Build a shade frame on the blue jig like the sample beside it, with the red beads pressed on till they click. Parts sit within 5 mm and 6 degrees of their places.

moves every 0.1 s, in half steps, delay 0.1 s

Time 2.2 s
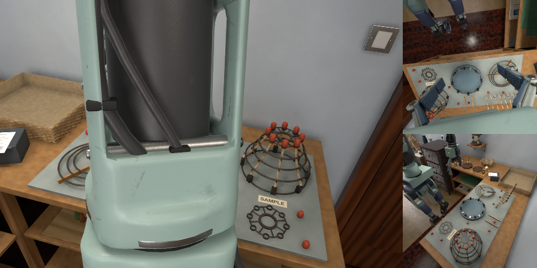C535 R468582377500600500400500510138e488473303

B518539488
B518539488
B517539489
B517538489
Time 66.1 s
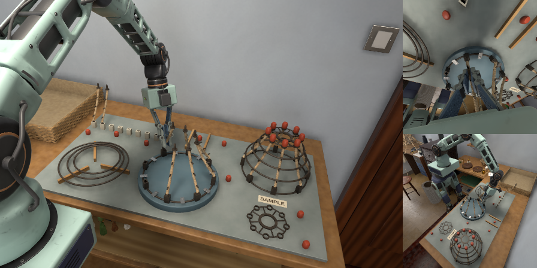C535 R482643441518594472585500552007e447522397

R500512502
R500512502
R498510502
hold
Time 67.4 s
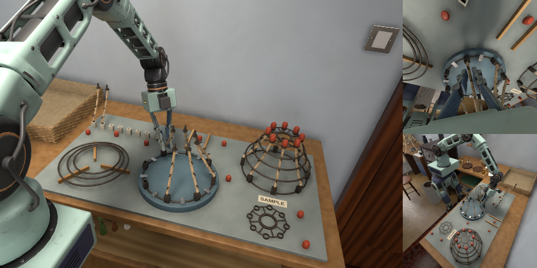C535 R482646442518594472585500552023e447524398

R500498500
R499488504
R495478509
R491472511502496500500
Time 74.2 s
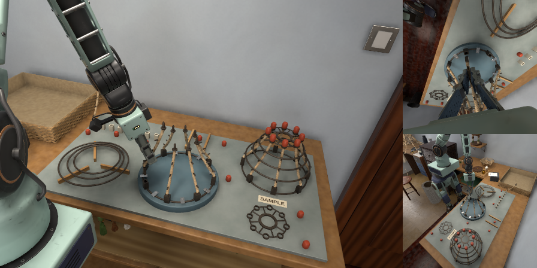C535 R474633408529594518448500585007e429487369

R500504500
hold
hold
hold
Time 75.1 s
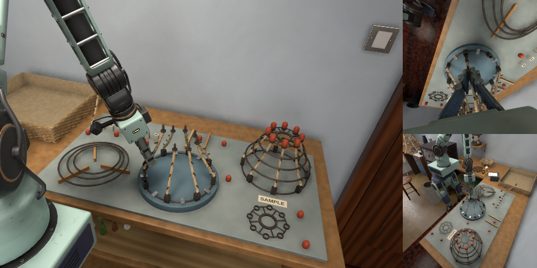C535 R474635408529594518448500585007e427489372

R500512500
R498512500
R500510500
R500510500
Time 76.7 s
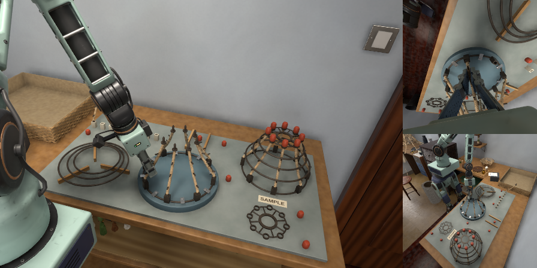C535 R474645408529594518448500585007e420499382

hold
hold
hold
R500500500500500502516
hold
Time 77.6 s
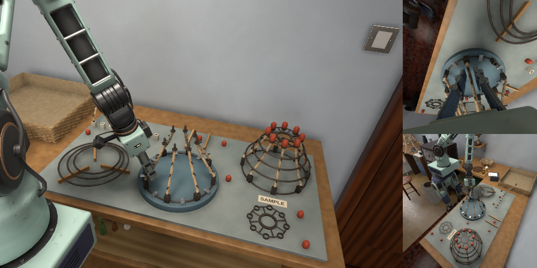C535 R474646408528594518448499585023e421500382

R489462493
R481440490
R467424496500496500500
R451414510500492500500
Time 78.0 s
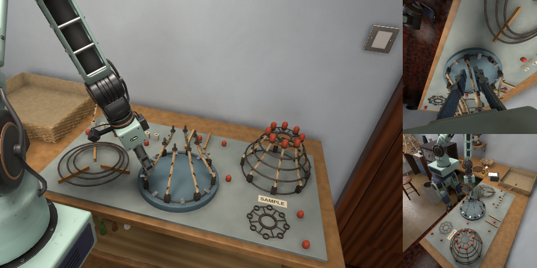C535 R471638407528594518448499585023e423492374

R436418532500486500500
R427438558498480500500e533468445
R420460581498476500500e522492485
R421482591498476500500
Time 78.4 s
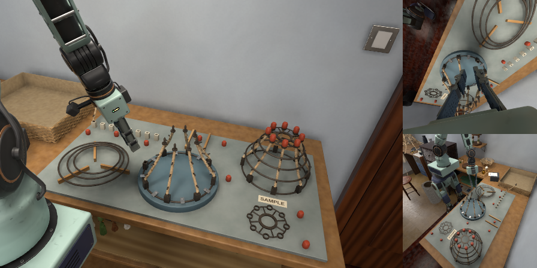C535 R456620415526594521438500578023e430479357

R421496595500474502500
R424506598500474502500
R430514598500474502500
R432520597500474502500
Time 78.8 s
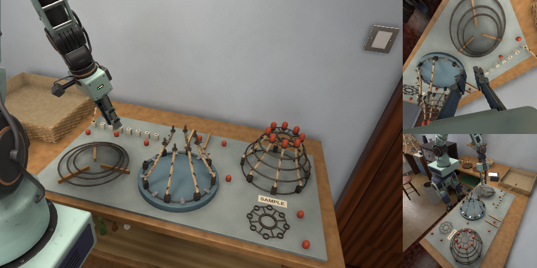C535 R439620436522595524424501565023e429485367

R432524599500474502500
R434526601502474500500
R438528599502474500500
R436532599502474502500
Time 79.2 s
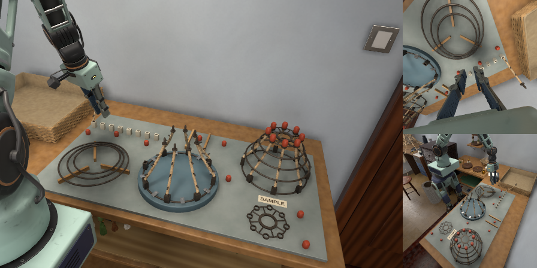C535 R427624455517595527414501551023e428494378

R440538598502476502500
R442542600502476500500
R448548597502478500500
R453556591502480502500
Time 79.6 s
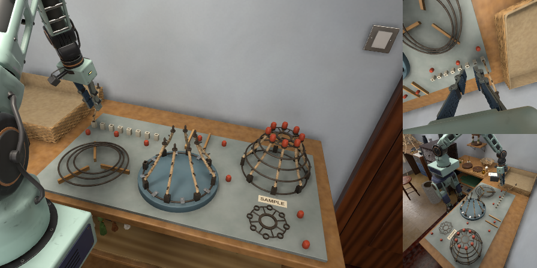C535 R411633479511595529406501533023e426516395

R467562575502484502500
R488562548502490500500
R497554527
R502542516
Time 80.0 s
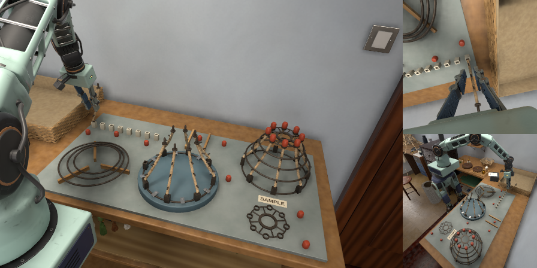C535 R406645493508595529403501524023e425532402

R503528510
R503518506
R501508504
hold
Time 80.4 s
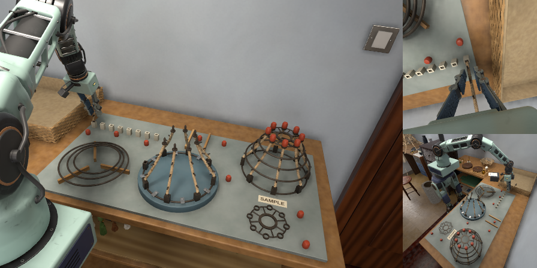C535 R406652495508595530403501523023e424539403

R500500500
hold
hold
R502498500e508500501
R502498500500500500477
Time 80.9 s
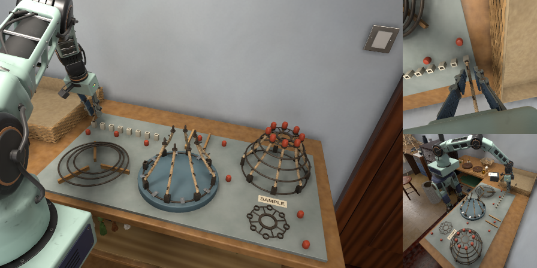C535 R406652495508595530403501523023e425539403

hold
hold
hold
hold
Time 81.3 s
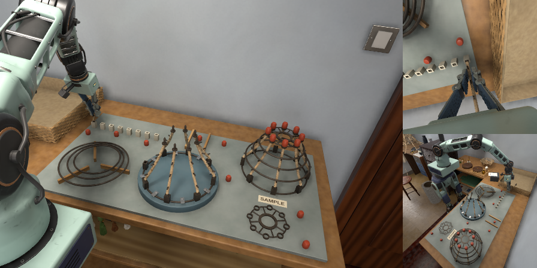C535 R406652495508595530403501523008e425539403

hold
R500498500
R500486500
R500472500
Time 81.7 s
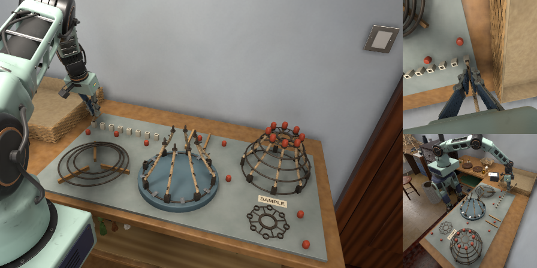C535 R406651495508595530403501523007e425538403

R502460500
R504452498500502500500
R515452488500510500500
R527458472500520500500
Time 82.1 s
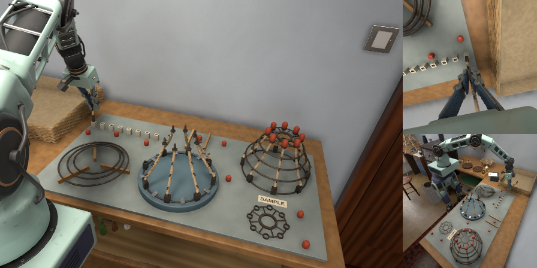C535 R407644495508595530403501524007e426533402

R545468454500530500500
R559474440500540500500
R564482431500544500500
R564486429498546498500
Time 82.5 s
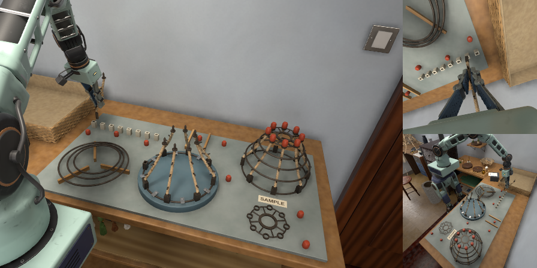C535 R416636486514595529410500544007e426520396

R566488429498546498500
R566490431500548498500e499460476
R568492429500548498500e501464478
R566492429498546498500e499470478
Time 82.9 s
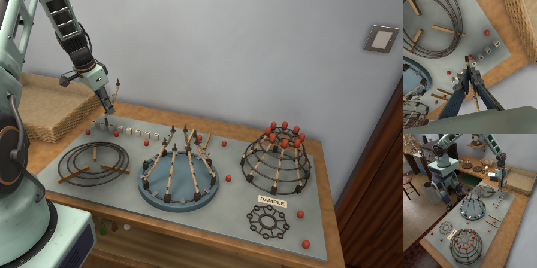C535 R432633468525594522435499576007e425506389

R564492431498546500500
R564492431498546500500
R568492429500546498500
R566492429500544498500
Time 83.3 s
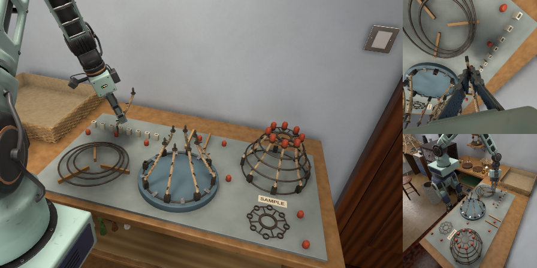C535 R445631455530595514461499592007e426502385

R564490431498544498500
R566490431498546498500
R566494429498546498500
R562496434500544500500
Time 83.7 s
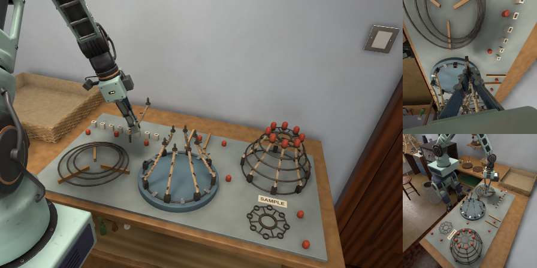C535 R459629440533594503494499600007e428497381

R550502445500536500500
R537506461498526498500
R521516477498516498500
R509522493
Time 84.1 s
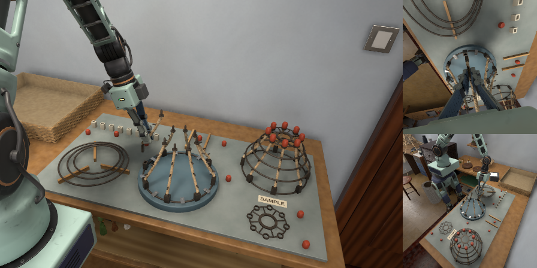C535 R470630427533594493521499598007e431495379

R502518498
R498510500
R498504500
hold
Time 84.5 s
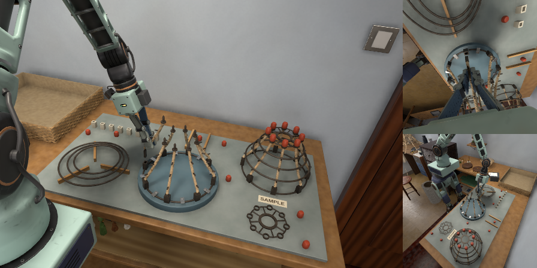C535 R471634426533594492524500597007e431498382

hold
R500500500
R500504500
R500510500
R500512502502500502500
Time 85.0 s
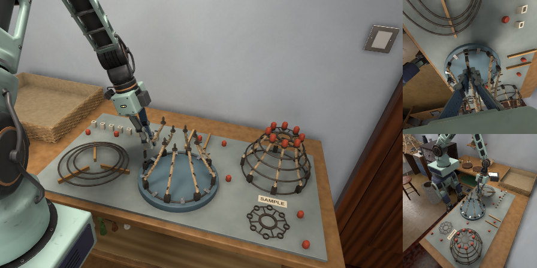C535 R471635426533594492524500597007e431498382

R500512502
R500512500e509504505
R500510500
R500510500
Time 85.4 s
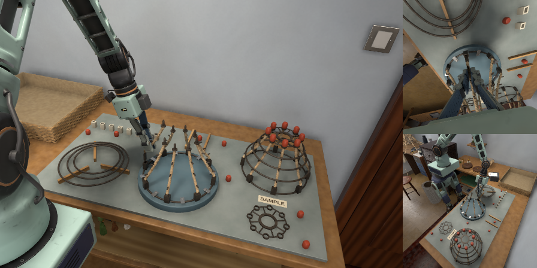C535 R471637426532594493524499597007e432499383

R500510500
R500512500
R500512500
R500512500
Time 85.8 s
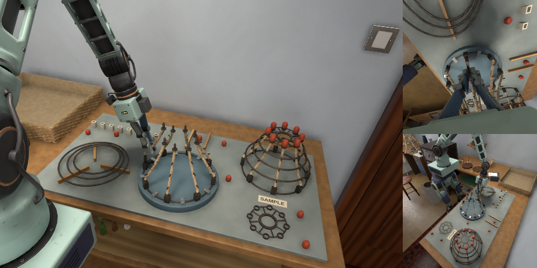C535 R471640426532594493524499597007e432501385

R500510500
R498510502
R498510502
R498512502
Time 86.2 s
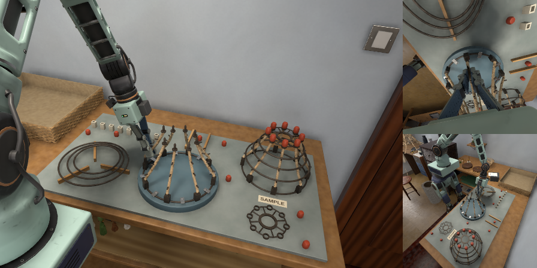C535 R471642426533594493524499597007e432502386

R500512502
R500512502
R498512502
R498512502
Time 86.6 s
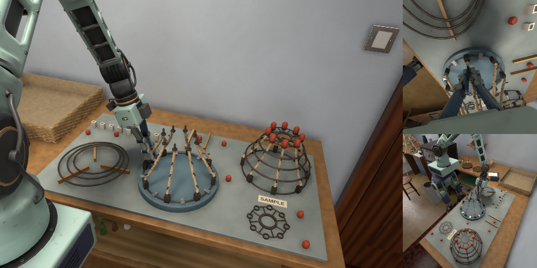C535 R471645426533594493524499597007e431505388

R498510502
hold
hold
R500500500500500500500
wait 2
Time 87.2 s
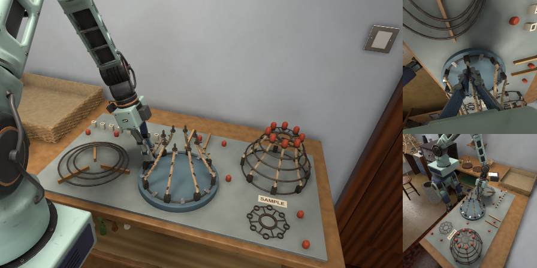C535 R471645426533594493523499597007e431505388

hold
R500500500500500500516
hold
hold
hold
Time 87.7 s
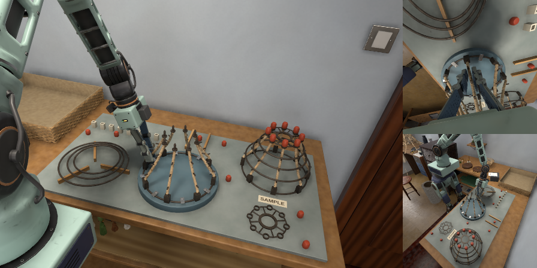C535 R471645426533594493523499597023e431505388

R500500500
R496492501
R490478503500500500491
R482462502500498502500
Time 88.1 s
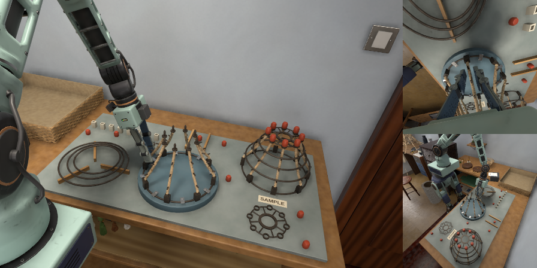C535 R471644427533594493523499597023e431505388

R472450500
R450456490501492508500
R425470481504484514500
R411492467502478518500
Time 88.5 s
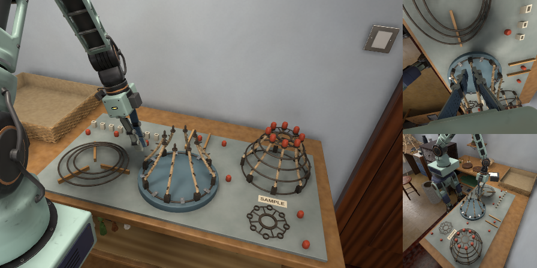C535 R459634425528596496517499599014e429495379

R402510458501474522500
R403524448499472526500
R406534443499472526500
R418542444499476524500
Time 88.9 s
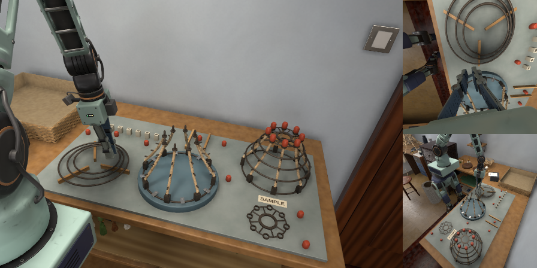C535 R441638416513599501499500600014e430491375

R431548446497478521500
R455548463498484514500
R477546481499492508500
R493538493
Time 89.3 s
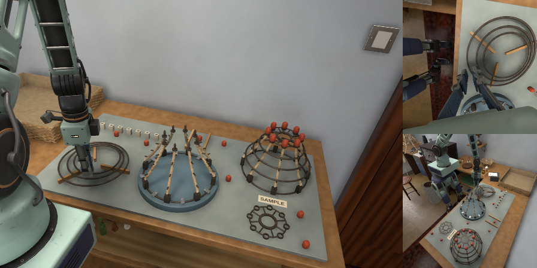C535 R428648406501600501484500599014e433494378

R500532498
R500522500
R500514502
hold
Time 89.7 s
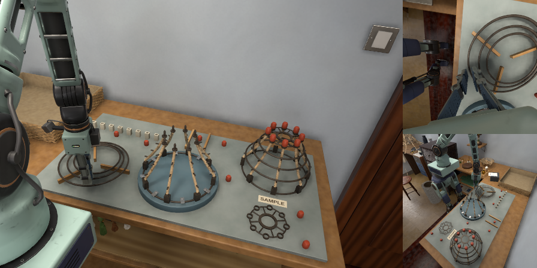C535 R428654406500600500484500599014e432499383

R500502500
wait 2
R502508498
R502516498
R500524498
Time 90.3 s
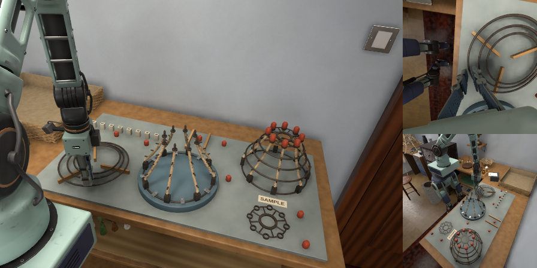C535 R428655405500600500484500599014e432500384

R500528500
R500524500
R500516500500500500486
hold
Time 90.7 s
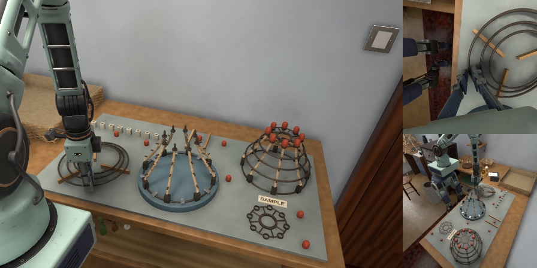C535 R428661405500600500484500599014e431505388

R500502500
hold
hold
hold
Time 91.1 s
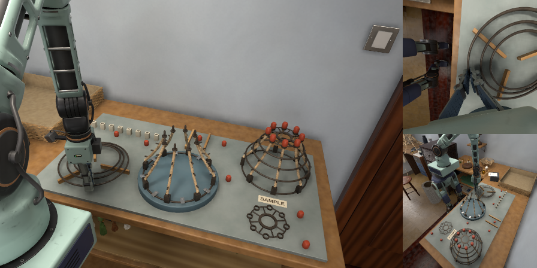C535 R428662405500600500484500599004e431506388

R500498500
R500486500
R500472502
R499450506
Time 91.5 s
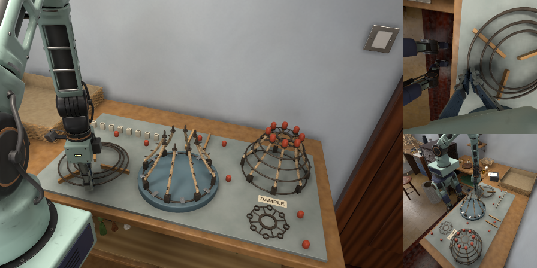C535 R428661405500600500484500599004e431505388

R498428512e526446452
R495406527e533438439
R495392541e526440434
R491388558e518450439
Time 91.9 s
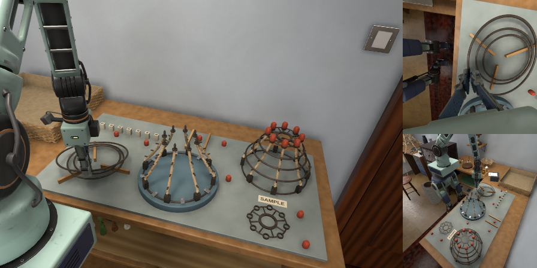C535 R427642409500600500484500599004e437490374

R490394568e510466454
R488404580
R485416591
R484432595
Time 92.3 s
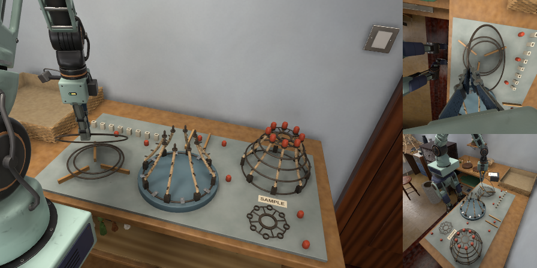C535 R425620425500600500484500599004e438485368

R484444595
R491464572
R502474548
R528470527
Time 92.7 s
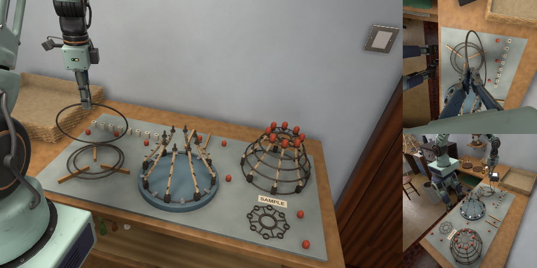C535 R422610441500600499484501599004e437489372

R558460513
R586450509
R604446511
R613448518
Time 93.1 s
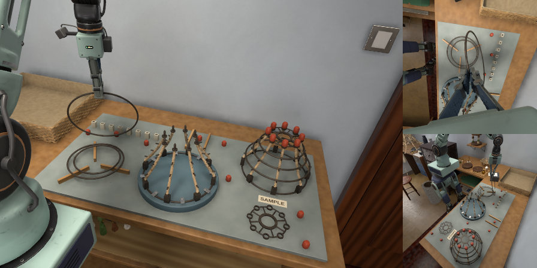C535 R437600445500600500484500599004e444487369

R616456522
R618464521e549514504
R621470519
R622482511
